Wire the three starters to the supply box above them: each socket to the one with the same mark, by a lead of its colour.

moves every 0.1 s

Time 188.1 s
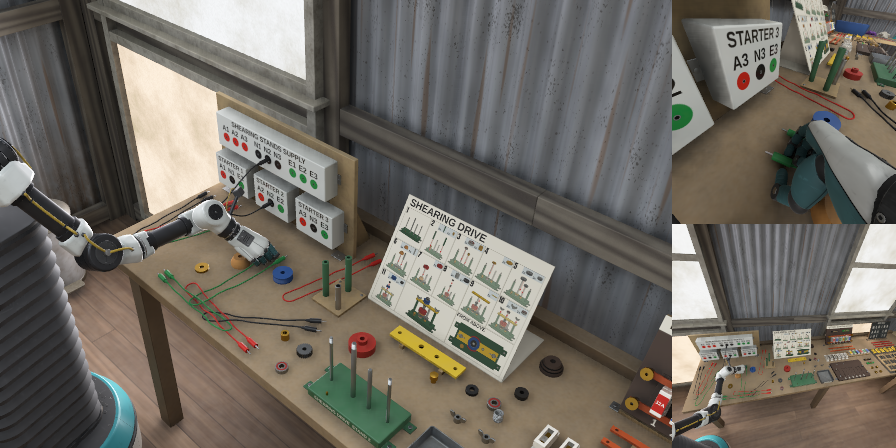C536 R449814648527588540582501443009t517530606i518563607m506544574r490540565l479539559e350769595

Rt500502499i500497500m500500499r500500499
Rt501506498i501494498m500500497r500500497l500500498
Rt501510497i502491496l501500497
Rt501509497i502492497m500500497r500500497
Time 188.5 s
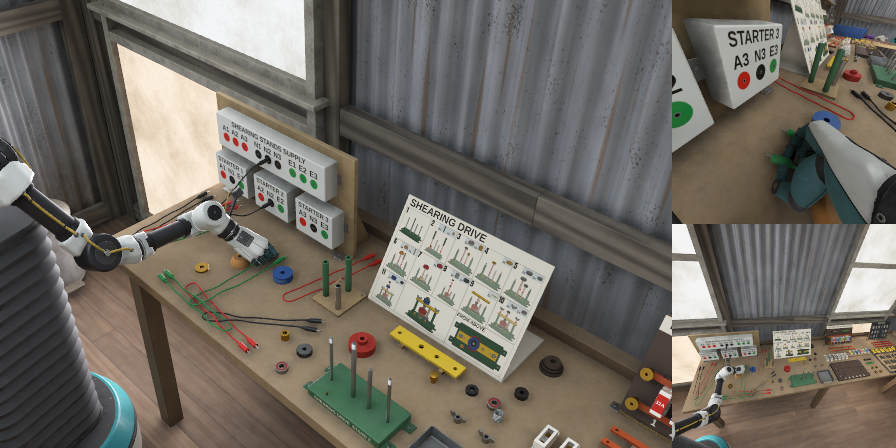C536 R450815648527587540582500443001t518535604i519558605m506544571r490540563l479539557e349770595

Ri501494498m500500497r500500497l501501497
Rt500506498i500493498m500500497
Rt500507497i501493497m500500497r500500497l500500498
Ri501492497m500500497r500501497l500500498
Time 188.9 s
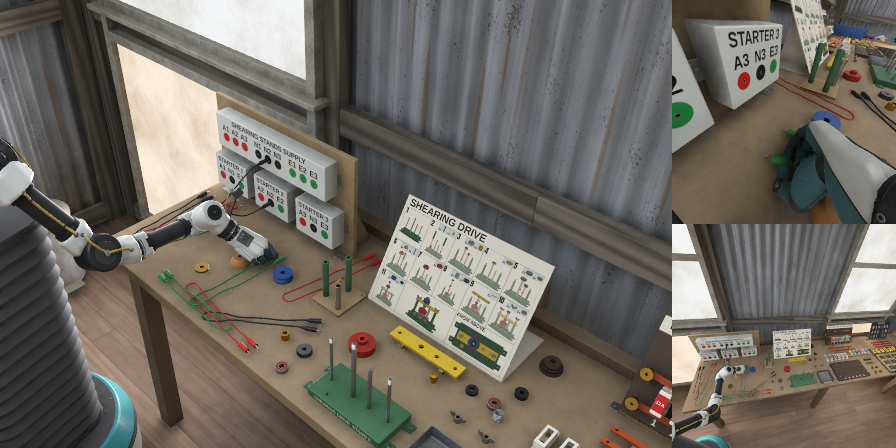C536 R449814648527587540582500443000t518536604i519558606m506544567r490540560l479540554e349770595

R499500500t500508497m500500497l500500498
hold
R498494498m500501498r500501498l500501498
R496484496
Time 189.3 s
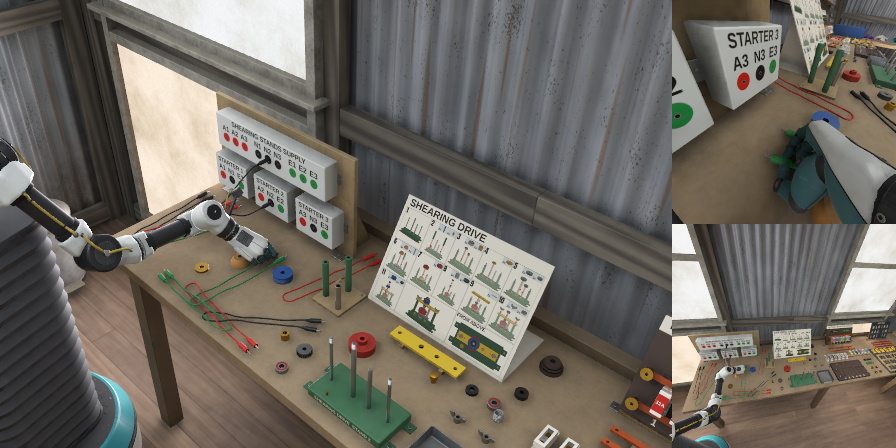C536 R449814647527587540582500443000t518536605i518558607m506544564r490541558l479540552e349770595

R495472494501501500500t501506497i501493497m500501498
R494465495502502501500t501503499i501496499r499501499l500501499
R494462499504505503500t501502499i501497499
R494460506508508506500
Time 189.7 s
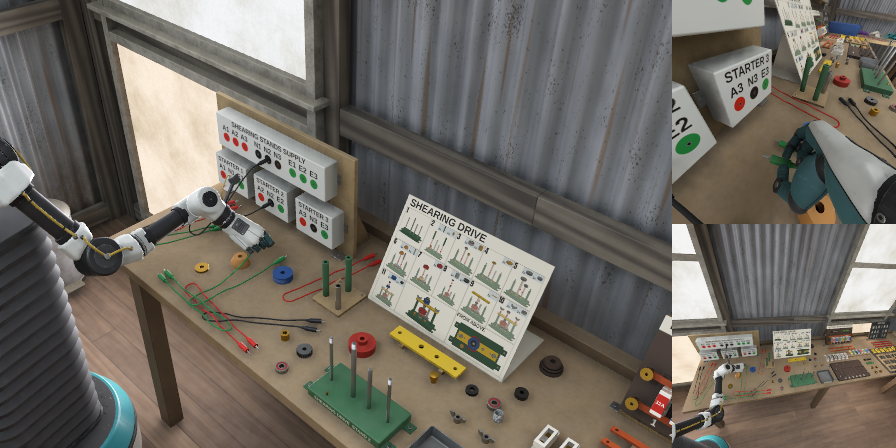C536 R447800646527586542579505439002t518535605i519558608m506545563r490542556l478541551e351768589

R493467518510511508500t500503499i500496498r500501500
R492481532511511509500t500505498i500495497
R496495540510508509500i501494497
R506500539507505506500t501503499i501497498
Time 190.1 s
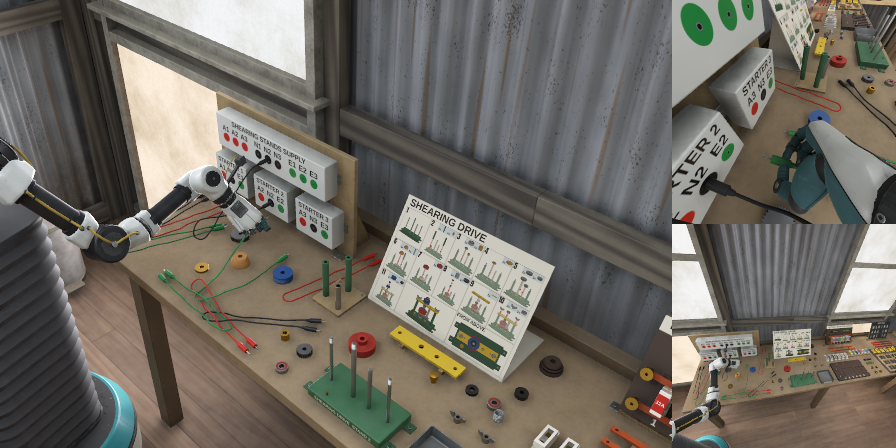C536 R446794659523583552569523432001t517535605i518558607m506545563r490543556l478542551e354766600

R514501532503503503500
R517501525
R513499516t500504498i500496498
R505498507500500500500t501505497i501495497
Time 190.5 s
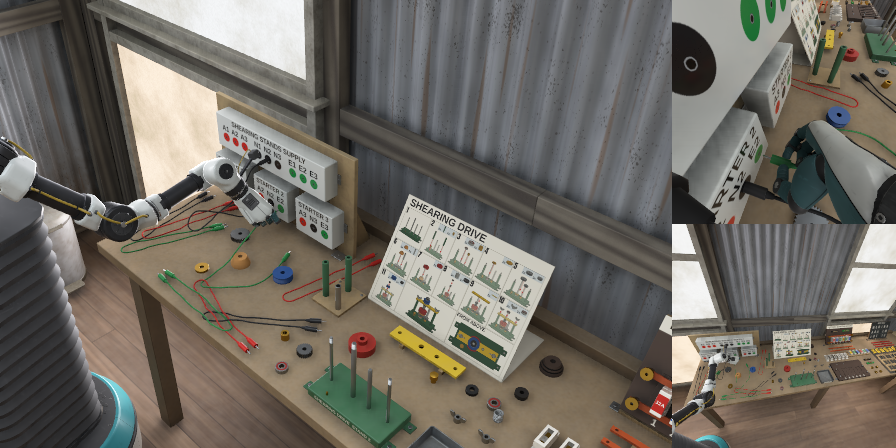C536 R452795668523582552568525431002t518535605i518558607m506545563r490543556l478542551e356760615

Rt500504498i500496498
Rt501503499i501497499
hold
hold
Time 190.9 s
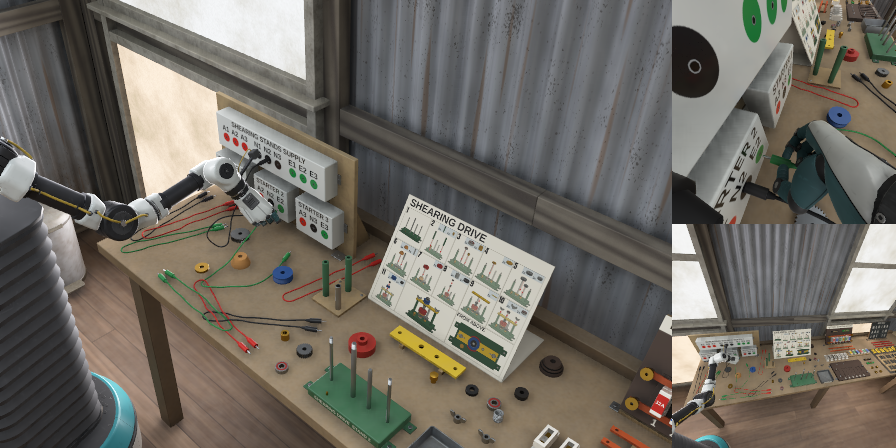C536 R452795668522582552567526431002t518535606i519558607m506545563r490543556l478542551e356760615

Rt500504499i500496498
hold
hold
hold
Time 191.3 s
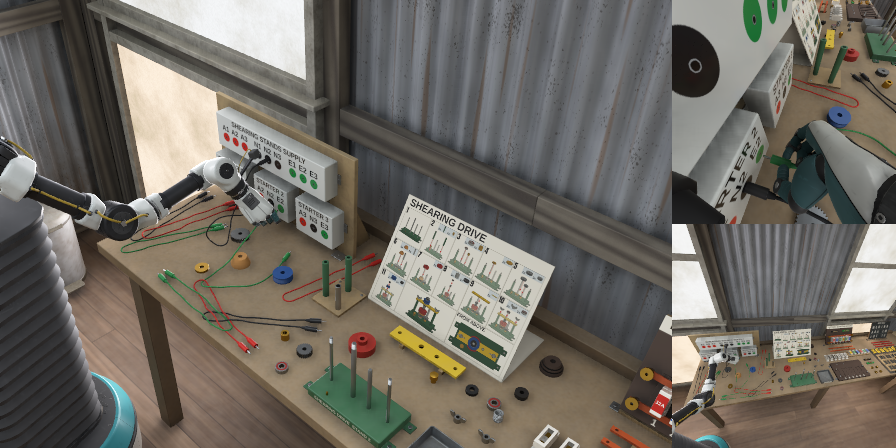C536 R452795668522582552567526431002t517535606i518558607m506545563r490543556l478542551e356760616

hold
hold
hold
hold
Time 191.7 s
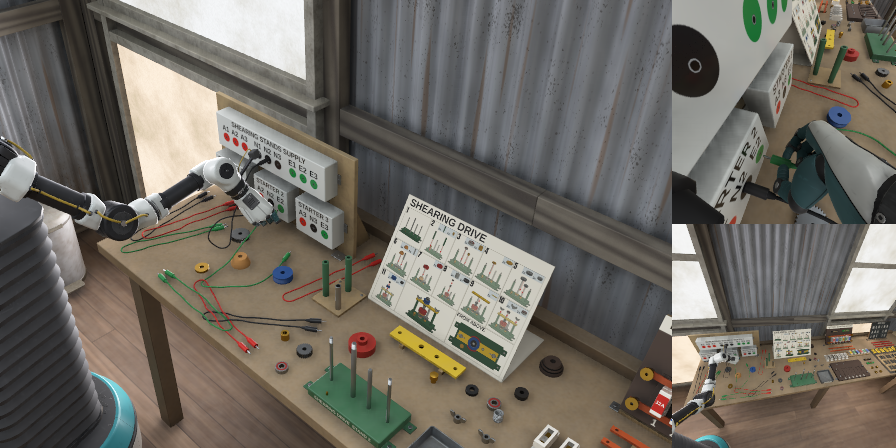C536 R452795668522582552567526431002t517535606i518558607m506545563r490543556l478542551e356760616

R499498499
hold
R500498500500501500500
hold
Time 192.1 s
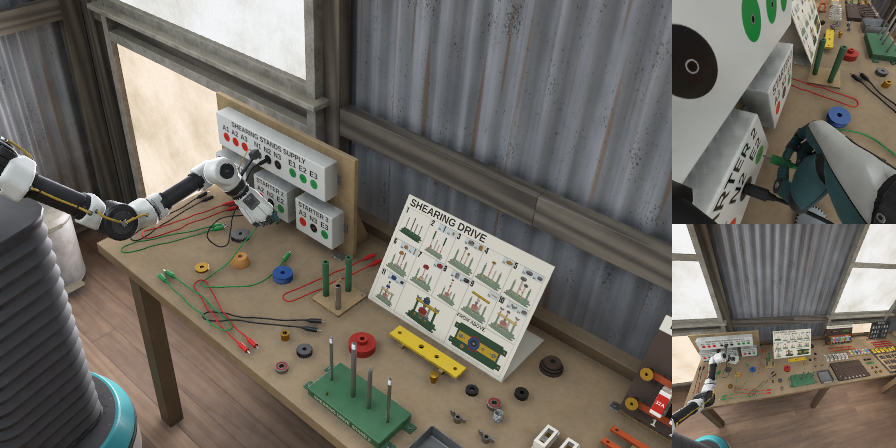C536 R452795668523582552567526430002t517535606i518558607m506545563r490543556l478542551e356759616

R500497501
R501497501
R501497502
R501497502
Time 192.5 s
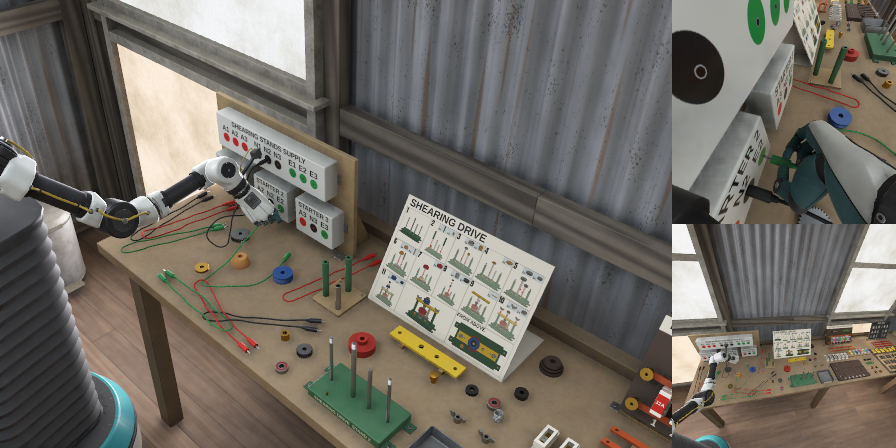C536 R453795669523582552567526430001t517535606i518558607m506545563r490543556l478542551e357759617

R501497502
R501496502
R500496501
hold
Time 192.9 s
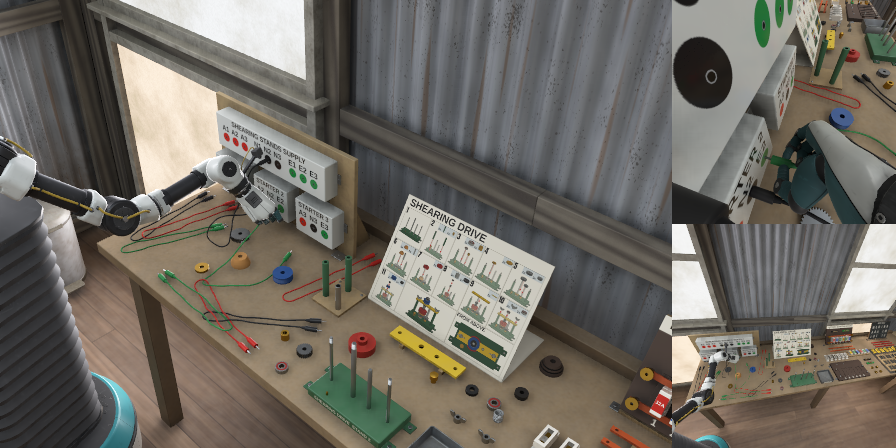C536 R454794669523582552567526430001t517535606i518558607m506545563r490543556l478542551e357758618

Rt502504498
hold
hold
R500498501t501508496i501492496m500500501r500500501l500500501
